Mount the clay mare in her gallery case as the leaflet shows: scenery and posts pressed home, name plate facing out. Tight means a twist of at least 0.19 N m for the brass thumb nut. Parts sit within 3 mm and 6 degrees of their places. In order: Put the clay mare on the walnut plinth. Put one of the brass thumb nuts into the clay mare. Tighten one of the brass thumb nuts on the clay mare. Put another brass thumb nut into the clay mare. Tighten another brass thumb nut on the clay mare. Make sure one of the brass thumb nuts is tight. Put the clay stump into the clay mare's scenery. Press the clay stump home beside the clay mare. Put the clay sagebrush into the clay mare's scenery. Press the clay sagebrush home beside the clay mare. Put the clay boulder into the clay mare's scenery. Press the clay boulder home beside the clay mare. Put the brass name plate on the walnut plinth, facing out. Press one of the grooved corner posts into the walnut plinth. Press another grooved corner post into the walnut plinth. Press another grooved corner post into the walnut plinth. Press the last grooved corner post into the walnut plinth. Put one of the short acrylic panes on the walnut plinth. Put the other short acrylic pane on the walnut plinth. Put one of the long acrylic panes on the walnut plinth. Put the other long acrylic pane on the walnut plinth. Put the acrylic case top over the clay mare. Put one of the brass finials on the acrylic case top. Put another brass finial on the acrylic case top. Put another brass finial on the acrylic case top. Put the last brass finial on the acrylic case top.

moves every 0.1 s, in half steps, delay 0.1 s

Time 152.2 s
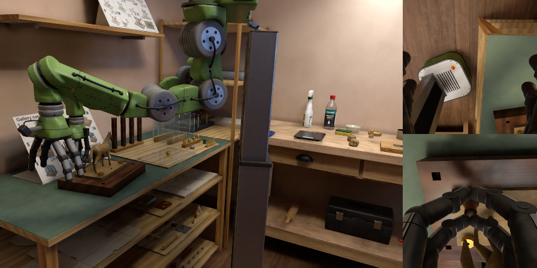C513 R380604569502600498526501596000t518494646i518507646m482506646r482493646e454540593 L407576457501600500412500548126t518574647i518426647m482426647r482574647e472534494

R510476547t500481501i500517501m500517501r500483501
R512476574500502500500t500480501i500519501m500520501r500481501
R516476595500510500500m500514501r500486501
R521476606502522499500t500495500
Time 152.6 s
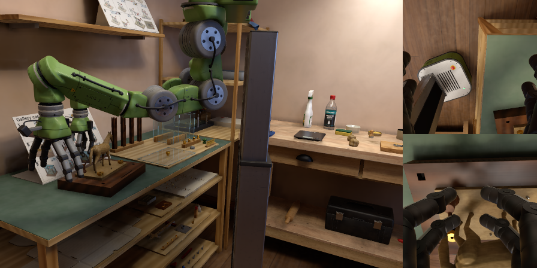C513 R382600580501600498528502596031t518476647i518523647m482522646r482478647e456542597 L407576457501600500412500548126t518574647i518426647m482426647r482574647e472534494

R528476609501532497500i500502500r500498500
R531476607501538497500
R535476606502542499500t500501500
R541476605502546499500
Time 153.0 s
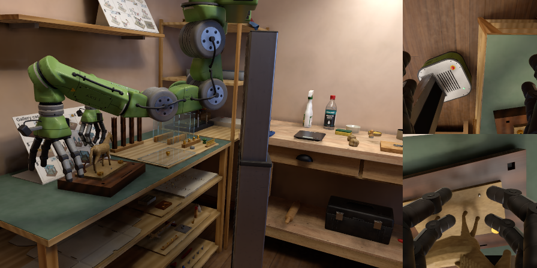C513 R387595602501600498549502587038t518473647i518526647m482526647r482474647e462545606 L407576457501600500412500548126t518574647i518426647m482426647r482574647e472534494

R547478604502548499500t500501500i500499500r500501500
R551480602502550499500
R555482598502550499500
R561482595501552497500
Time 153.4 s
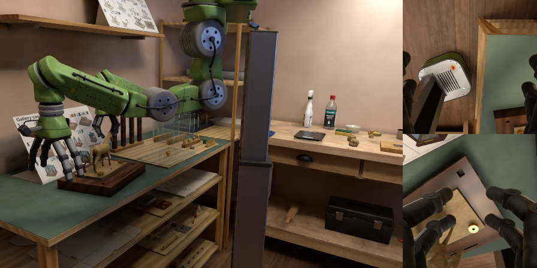C513 R397590626499600498579502562036t518474647i518526647m482526647r482475647e471548616 L407576457501600500412500548126t518574647i518426647m482426647r482574647e472534494

R568484591501554497500
R571488590502556499500
R576490585502558499500
R580490583501560497500
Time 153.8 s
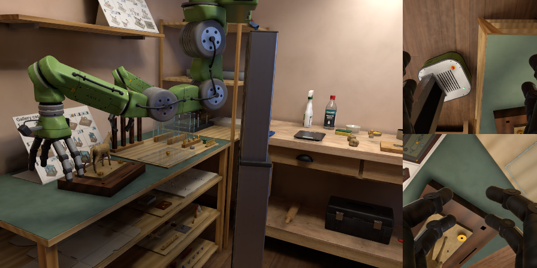C513 R409587642498600498595502532036t518474647i518526647m482526647r482475647e479549620 L407576457501600500412500548126t518574647i518426647m482426647r482574647e472534494

R580492581501562497500
R582494580501564497500
R584498579501564497500
R586500578501564497500
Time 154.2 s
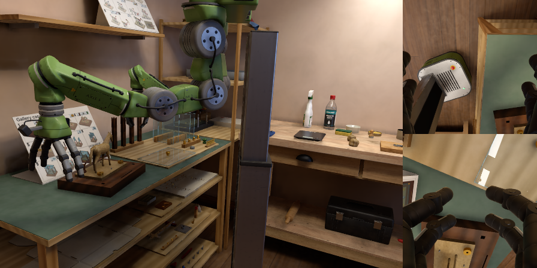C513 R425585659498600499599501488036t518474647i518526647m482526647r482475647e488550623 L407576457501600500412500548126t518574647i518426647m482426647r482574647e472534494

R587502575501566497500
R588502573502566499500
R587506571501566497500
R587510571501566497500
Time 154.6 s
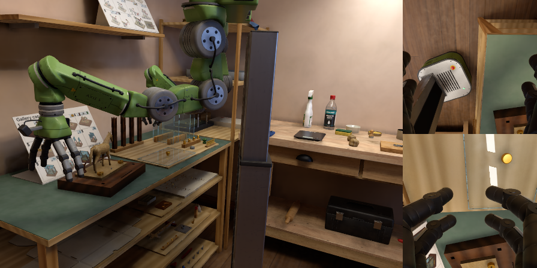C513 R445586677498600500579501439036t518474647i518526647m482526647r482475647e496552626 L407576457500600500412500548126t518574647i518426647m482426647r482574647e472534494

R587512571501564497500
R587514571499564498500
R587516571499564498500
R587520571501564497500
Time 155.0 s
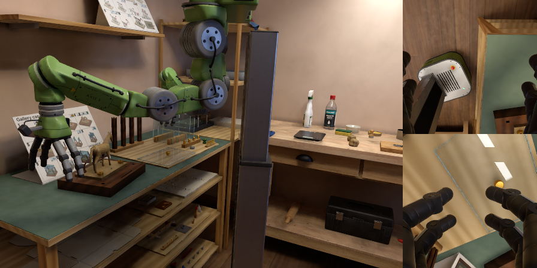C513 R460588690499600499549500413036t518474647i518526647m482526647r482475647e499554629 L407576457500600500412500548126t518574647i518426647m482426647r482574647e472534494

R585524572502562499500
R585526572502560499500
R584530570501558497500
R582532571501554497500
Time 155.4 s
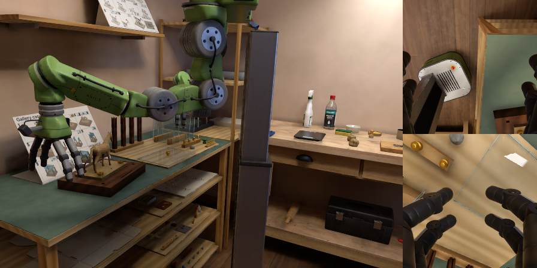C513 R477594705499600500506500400036t518474647i518526647m482526647r482475647e502557636 L407576457500600500412500548126t518574647i518426647m482426647r482574647e472534494

R580534572502552499500
R580536572502550499500
R578540571502546499500
R575542570502540499500
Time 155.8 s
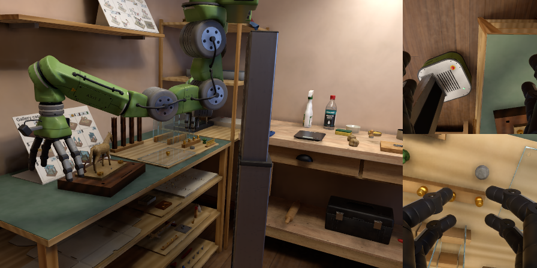C513 R494601720500600499470499405036t518474647i518526647m482526647r482475647e506558646 L407576457501600500412500548126t518574647i518426647m482426647r482574647e472534494

R575542570502532499500
R571542567502520499500
R563538558
R551534548
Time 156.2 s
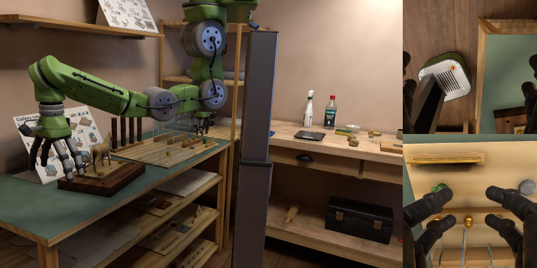C513 R510612736500600498451498413035t518474647i518526647m482526647r482475647e511552660 L407576458501600500412500548126t518574647i518426647m482426647r482574647e472534494

R538524535
R522516522
R512508510
hold
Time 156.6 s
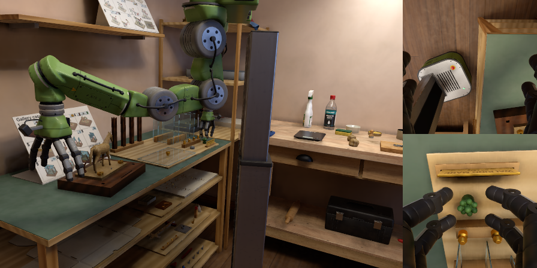C513 R515616742500600499452499412035t518474647i518526647m482526647r482475647e513549665 L407576458501600500412500548126t518574647i518426647m482426647r482574647e472534494

R502498499
hold
Re501482497
Re501482497
Re501482497
R500498496
hold
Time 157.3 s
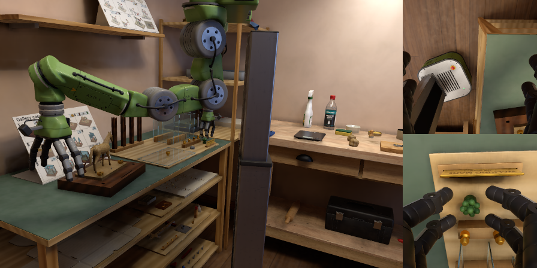C513 R515616742500600499452499412035t518474647i518526647m482526647r482475647e514549666 L407576458501600500412500548126t518574647i518426647m482426647r482574647e472534494

hold
hold
R504514498
R506530499503500501500
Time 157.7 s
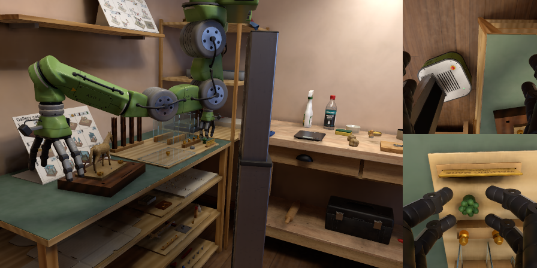C513 R515616742500600499452499412035t518474647i518526647m482526647r482475647e513549665 L407576458501600500412500548126t518574647i518426647m482426647r482574647e472534494

R506534499
R504528498
R501516497
hold
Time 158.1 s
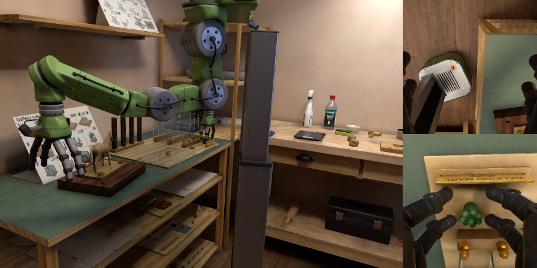C513 R516622742500600500452500412035t518474647i518526647m482526647r482475647e514549666 L407576458501600500412500548126t518574647i518426647m482426647r482574647e472534494

hold
Rt500504500i500496500m500497500r500503500
Rt500506500i500494500m500495500r500505500
Rt500506500m500495500r500505500
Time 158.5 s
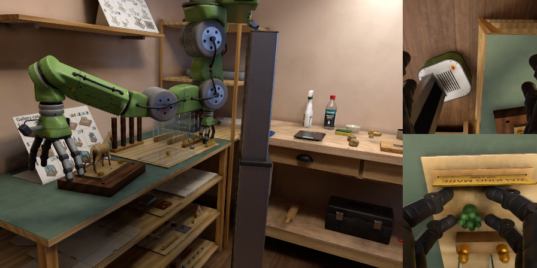C513 R516623742500600500452500412032t518476647i518524647m482525647r482476647e514549665 L407576458501600500412500548126t518574647i518426647m482426647r482574647e472534494

Rt500506500i500494500m500495500r500505500
Rt500506500i500494500m500495500r500505500
Rt500506500i500494500m500495500r500505500
Rt500506500i500494500m500500499r500500499
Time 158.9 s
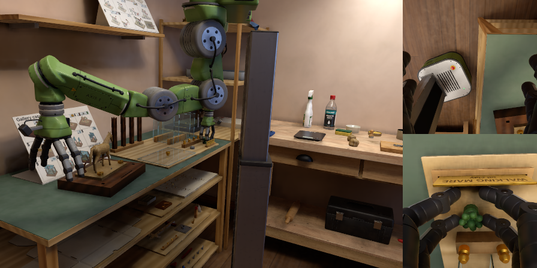C513 R516623742500600500452500412017t518484647i518517647m482520647r482480647e514549665 L407576458501600500412500548126t518574647i518426647m482426647r482574647e472534494

Rt500506500i500494500
Rt500506499i500494499m500500499r500500499
Rt500506500i500494500
Rt500505500i500494500m500501500r500499500
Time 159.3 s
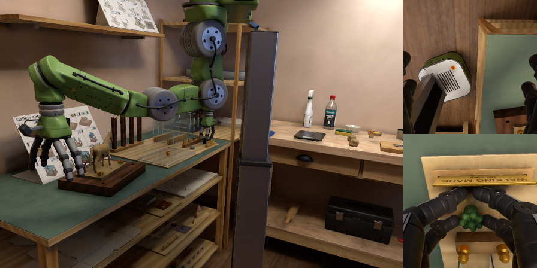C513 R516623742500600500452500412003t518491647i518510647m482521646r482480646e514549665 L407576458501600500412500548126t518574647i518426647m482426647r482574647e472534494

Rt500504500i500495500
Rt500502499i500496498m500496499r500504499
Rt500506497i500491496m500490498r500510498
Rt500504498i500494497m500493499r500507499
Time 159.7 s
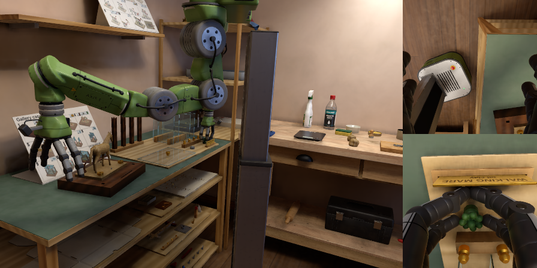C513 R516623742500600500452500412000t518494647i518507647m482521646r482480646e514549665 L407576458501600500412500548126t518574647i518426647m482426647r482574647e472534494

hold
hold
hold
hold
hold
Rt500503498i500495497
hold
Ri500496498
hold
Rt500502499
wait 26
Ri500497498
hold
hold
R502492499
R502484499i500496499
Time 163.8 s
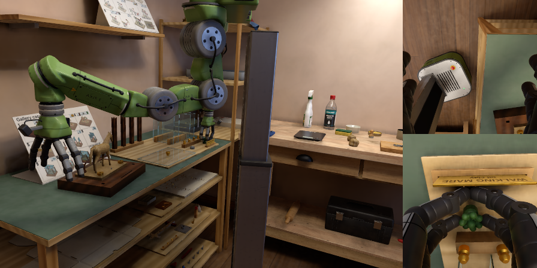C513 R516623742500600500452500412000t518494646i518507646m482520647r482481647e514549665 L407576458501600500412500548126t518574647i518426647m482426647r482574647e472534494

R502480499
R503484496
R503490496
hold
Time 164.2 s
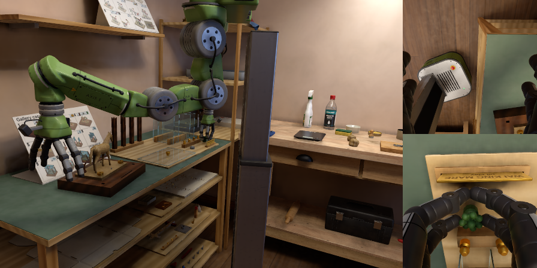C513 R516620742500600501452500412000t518494646i518507646m482520647r482481647e514549665 L407576458501600500412500548126t518574647i518426647m482426647r482574647e472534494

hold
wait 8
R500486496
R496476491
R480474474
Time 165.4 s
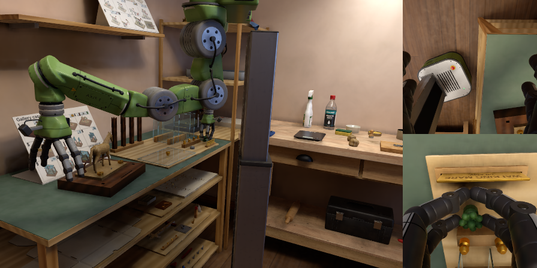C513 R516619742500600500452500412000t518494646i518507646m482520647r482481647e514549665 L407576458501600500412500548126t518574647i518426647m482426647r482574647e472534494

R465478453
R447474435500490500500
R435470423498476501500
R429470417498466501500
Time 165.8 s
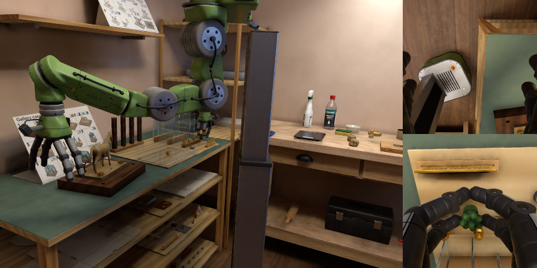C513 R509614734500600501454501411000t518494646i518507646m482520647r482481647e511555656 L407576458500600500412500548126t518574647i518426647m482426647r482574647e472534494

R428470418498460501500
R426470419496454502500
R425470421495450503500
R423472422495448503500t500502499
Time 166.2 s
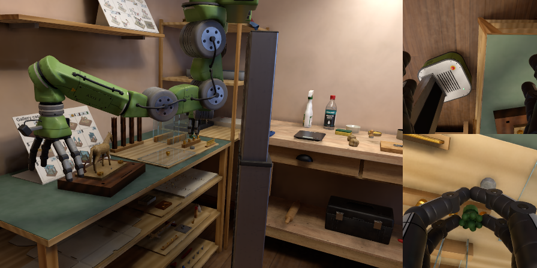C513 R492607715499600501484501401000t518494646i518507646m482520647r482481647e506562639 L407576457501600500412500548126t518574647i518426647m482426647r482574647e472534494

R423474422495444503500
R419474422495442503500
R418474425496440502500
R415476428496438502500
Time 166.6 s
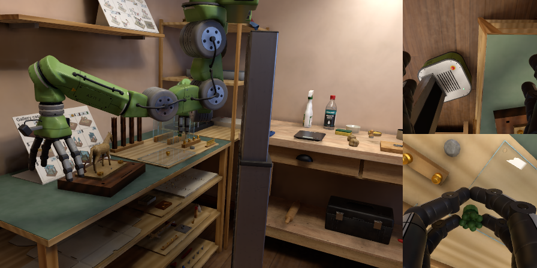C513 R478602700499600498519499402000t518494646i518507646m482520647r482481647e504562632 L407576457501600500412500548126t518574647i518426647m482426647r482574647e472534494

R413478429495436503500
R412480432495434503500
R411482433497434504500
R409484434497434504500
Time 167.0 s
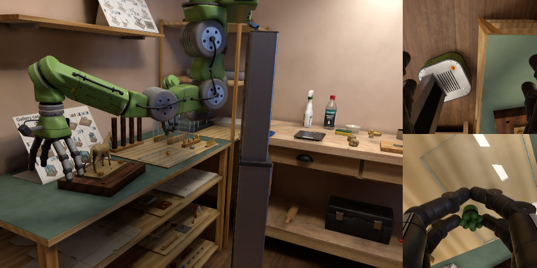C513 R460597685499600496560497420000t518494646i518507646m482520647r482481647e501559627 L407576457501600500412500548126t518574647i518426647m482426647r482574647e472534494

R409486434497434504500
R411490433497434504500
R412494430499436503500
R414498427499438503500
